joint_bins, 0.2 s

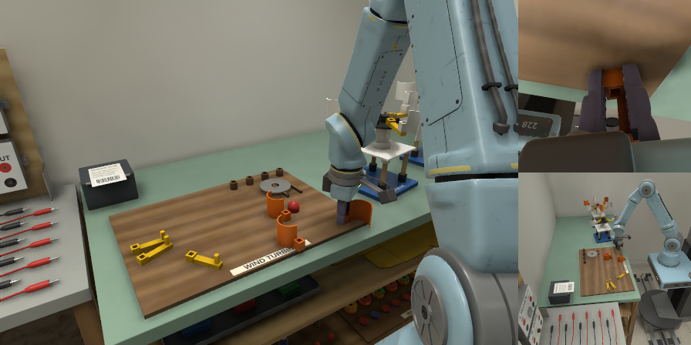R joints 31 29 9 128 -18 27 -47, 420 -152 25, 0 0 -100, 48 -88 0, 15. Torso joints 504. Base. Camera -38 291 417, 80 -43 -42, -48 -87 -3

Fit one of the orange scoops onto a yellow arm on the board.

129 120 132 127 128 139 123 28 128 128 128 128
